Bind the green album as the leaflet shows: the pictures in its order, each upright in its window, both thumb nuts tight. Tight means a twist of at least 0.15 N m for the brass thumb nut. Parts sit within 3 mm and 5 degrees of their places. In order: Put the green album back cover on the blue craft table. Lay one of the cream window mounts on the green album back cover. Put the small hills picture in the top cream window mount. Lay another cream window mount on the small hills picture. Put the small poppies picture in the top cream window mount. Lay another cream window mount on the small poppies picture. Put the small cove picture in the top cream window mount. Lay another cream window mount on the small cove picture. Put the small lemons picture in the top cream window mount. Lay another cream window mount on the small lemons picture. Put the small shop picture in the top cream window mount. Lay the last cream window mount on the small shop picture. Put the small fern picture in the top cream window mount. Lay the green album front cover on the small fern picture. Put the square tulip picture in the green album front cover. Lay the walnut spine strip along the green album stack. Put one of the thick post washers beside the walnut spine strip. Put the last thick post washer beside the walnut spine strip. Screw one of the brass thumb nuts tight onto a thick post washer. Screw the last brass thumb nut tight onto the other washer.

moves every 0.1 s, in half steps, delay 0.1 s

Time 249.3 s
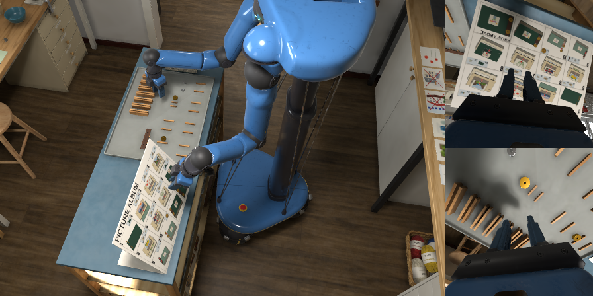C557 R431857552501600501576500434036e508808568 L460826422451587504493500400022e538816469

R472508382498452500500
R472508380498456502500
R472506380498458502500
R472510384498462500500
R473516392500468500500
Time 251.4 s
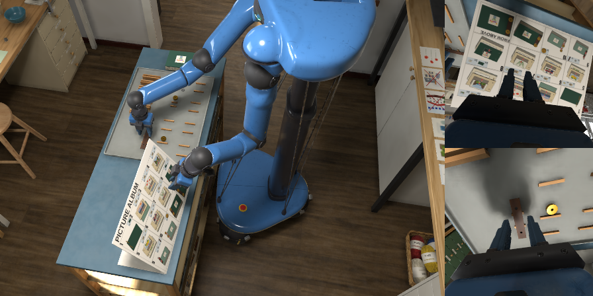C557 R421865507500600500599500483036e489789545 L460826422451587504493500400022e538816469

R500498502
hold
R500502500
R499512492
R497522484
R497524488
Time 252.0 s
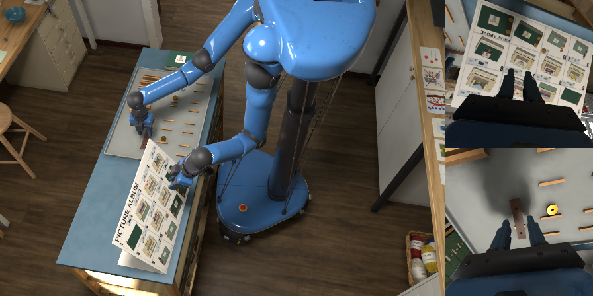C557 R421866507500600500599500483036e488789545 L460826422451587504493500400022e538816469

R498520494
R500518498
R500516500
hold
R500502500
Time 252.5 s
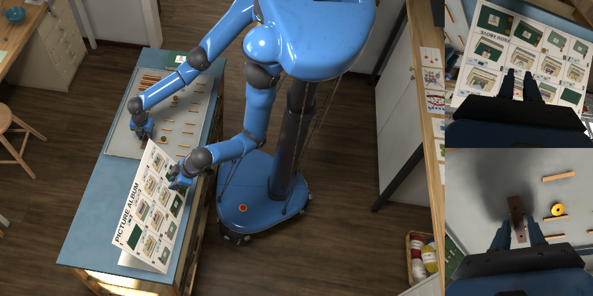C557 R420872505500600500599500483036e484783542 L460826422451587504493500400022e538816469

hold
R500500500500500500479
hold
hold
hold
hold
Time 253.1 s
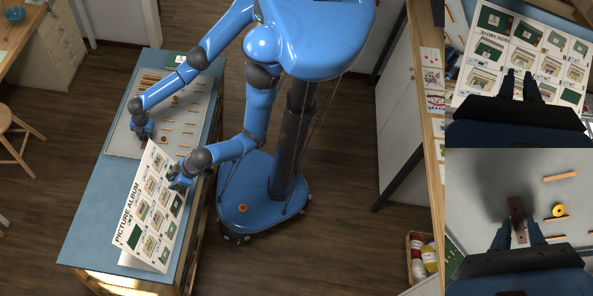C557 R420872505500600500599500483028e484783541 L460826422451587504493500400022e538816469

hold
hold
hold
R503478508
R510456521
R524458546
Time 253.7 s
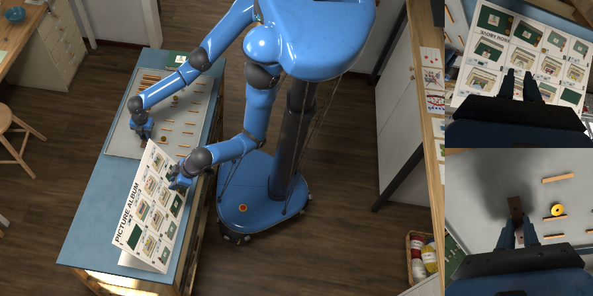C557 R421868507500600500599500483021e489789545 L460826422451587504493500400022e538816469

R536466567
R543476585
R548486598
R553492604
R553492606500498500500
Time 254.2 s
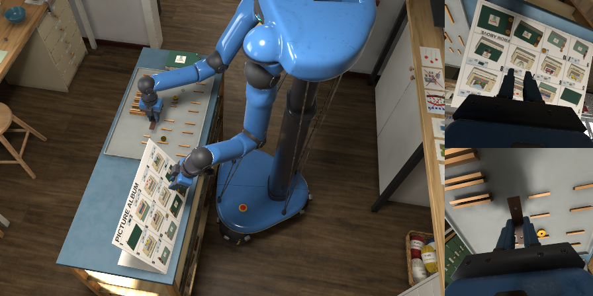C557 R433862530500600500599500483021e507806561 L460826422451587504493500400022e538816469

R553494606
R553494606
R553492606
R551492606
R551494606502498498500
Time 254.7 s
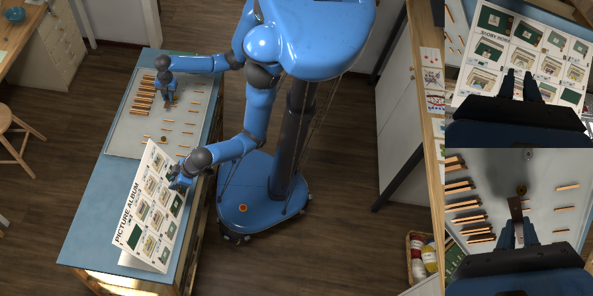C557 R447859559499600499599501484021e525813573 L460826422451587504493500400022e538816469

R553494606
R553494606
R553492606
R553492606
R553492606502498500500
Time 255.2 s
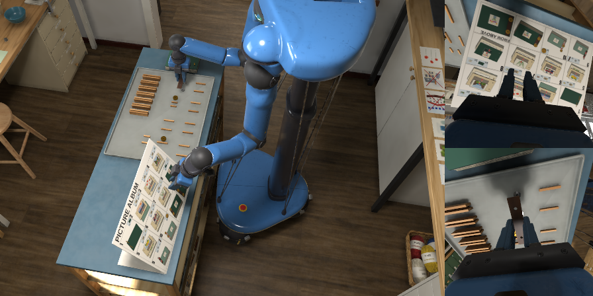C557 R461857587500600499599500485021e538816577 L460826422451587504493500400022e538816469

R553492608
R553494606
R551498604
R548502600
R541510581
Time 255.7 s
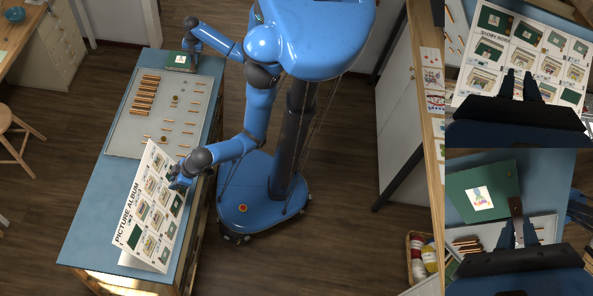C557 R475856616500600499599500486021e543816578 L460826422451587504493500400022e538816469

R527522554
R514522529
R505510512
hold
hold
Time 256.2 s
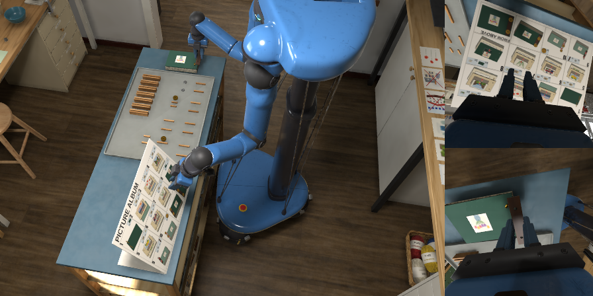C557 R478860623500600500599500486021e543816578 L460826422451587504493500400022e538816469

hold
hold
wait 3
R490502503
R478506506
R476508506
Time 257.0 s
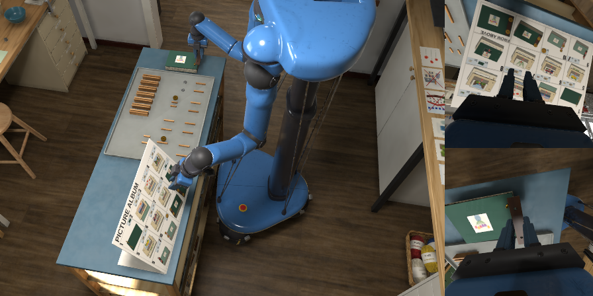C557 R477860624500600500599500486021e541816579 L460826422451587504493500400022e538816469

R480510504
R490510503
R498510500
R502510500
R502510500
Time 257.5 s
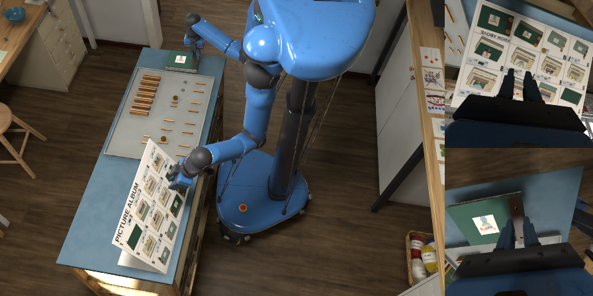C557 R474863624500600500599500486021e539815580 L460826422451587504493500400022e538816469

R500508500
hold
R500500500
hold
hold
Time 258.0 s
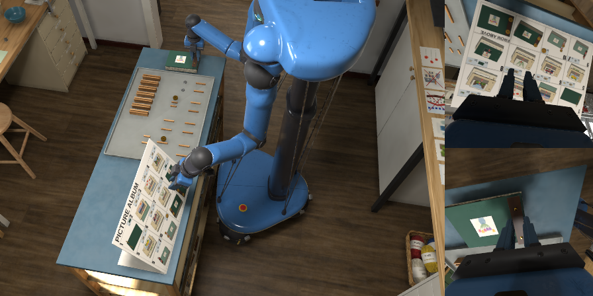C557 R474865624500600500599500486021e539816580 L460826422451587504493500400022e538816469

hold
R500504498
R500510498
R500516500500500500515
hold
hold
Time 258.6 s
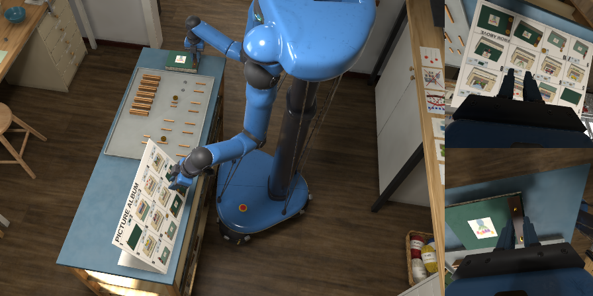C557 R474867624500600500599500486021e540816580 L460826422451587504493500400022e538816469

R502500500
hold
hold
hold
hold
R500474500
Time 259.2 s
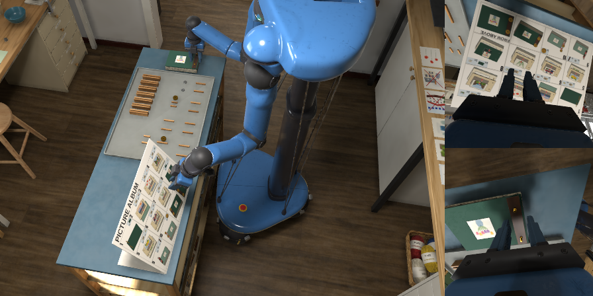C557 R474867624500600500599500486036e540816580 L460826422451587504493500400022e538816469

R500450500500500500496
R498442498500498500500
R495446492502496500500
R488470475504488502500
R478500456506478505500
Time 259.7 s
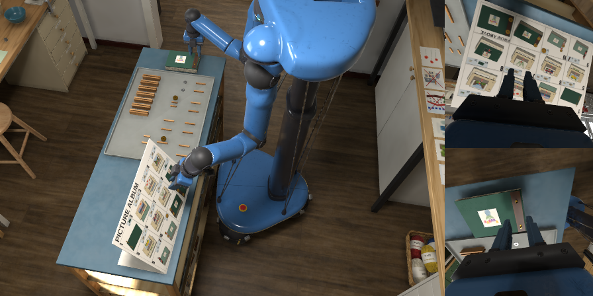C557 R473855623499600501599501488032e539815580 L460826422451587504493500400022e538816469

R471518438508466505500
R466526427508460503500
R468520432502466500500
R475514444498472496500
R475516438494474495500
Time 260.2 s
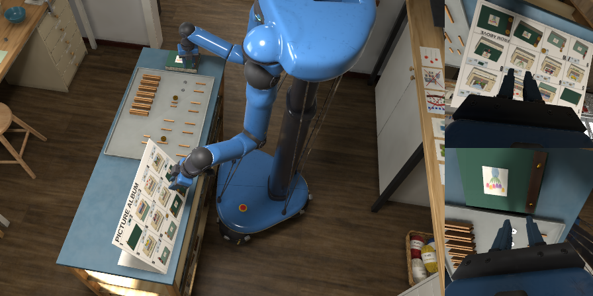C557 R465859606496600506598502519032e542816577 L460826422451587504493500400022e538816469

R476522430491476493500
R481530445492482495500
R489534469494490498500
R497522488
hold
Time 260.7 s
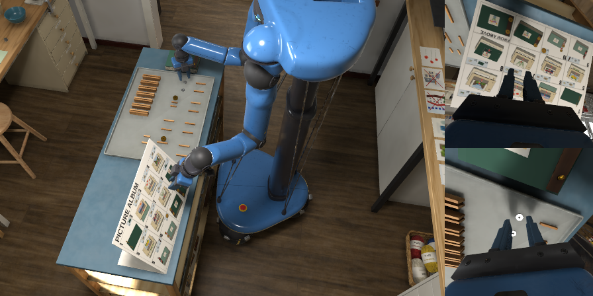C557 R460867593501600500594499535032e538815578 L460826422451587504493500400022e538816469

R502500500
hold
hold
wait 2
R502512502
R504526504
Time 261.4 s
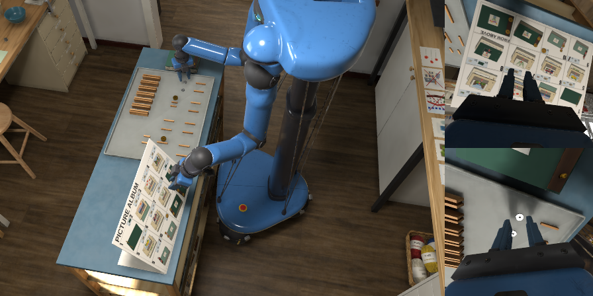C557 R460867592500600500594500535032e538816578 L460826422451587504493500400022e538816469

R502526504
R500520502
R500518500
R500516498
R500510500
